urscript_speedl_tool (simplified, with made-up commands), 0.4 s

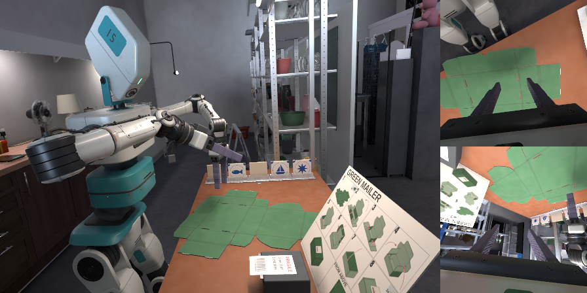R 13 242 897, 73 53 44, -50 -3 87, 80. L -33 447 1184, -2 100 -7, 35 7 93, 73. Base. Camera 552, -2 23 97, 100 8 0

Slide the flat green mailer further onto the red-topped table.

right: speedl(in_tool([0.137, 0.070, 0.046, 0.23, 0.50, 0.46]), a=5)
right: rq_move(238)
left: speedl(in_tool([0.000, 0.002, 0.018, 0.00, 0.00, 0.00]), a=5)
left: rq_move(247)
set_base([0.000, 0.000, 0.000])
